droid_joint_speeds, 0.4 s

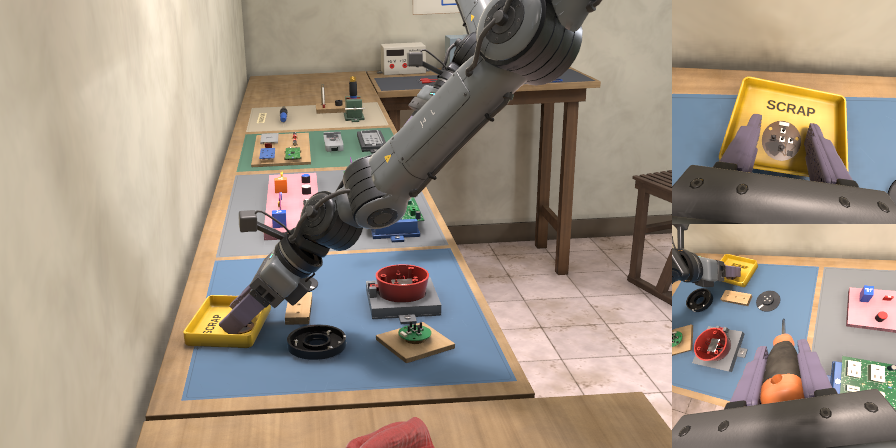R joints 41 54 -126 119 51 -44 -129, 313 -181 187, 67 23 -71, 32 -95 0, 33. L joints 30 0 -62 27 9 -13 -130, 598 79 23, 69 -14 -71, -20 -98 0, 51. Torso joints 669. Base. Camera 506 1176 544, -5 -94 -33, -100 7 -4

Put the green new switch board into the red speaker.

[0.00, 0.01, 0.00, 0.00, 0.00, 0.00, 0.00, 0.79, -0.38, 0.53, 0.09, 1.34, 0.22, -0.78, -0.12, 0.45, -0.001, 0.000, 0.000, 0.000]
